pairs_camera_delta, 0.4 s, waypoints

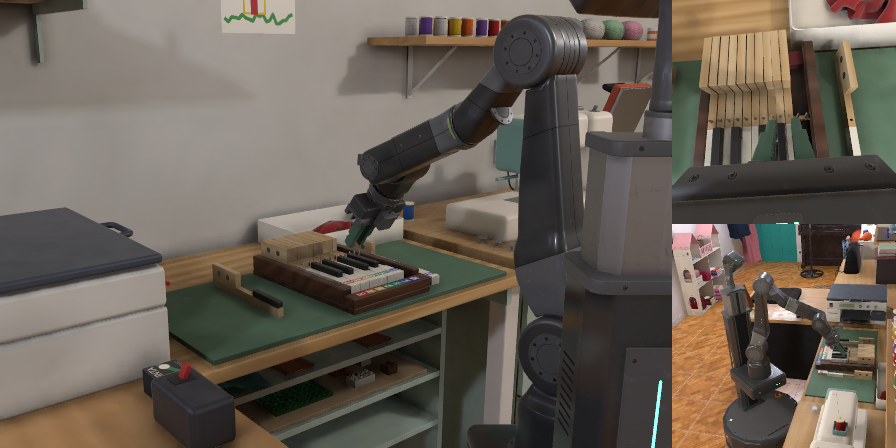R 41 32 1445, -40 67 63, 75 -15 64, 17. Base. Camera 469, 0 -97 -24

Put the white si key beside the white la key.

position x=+35 y=-28 z=+74 rotation rx=+1.3 ry=+1.2 rz=+1.3 | base forward=+0 left=+0 turn_left=+0.0
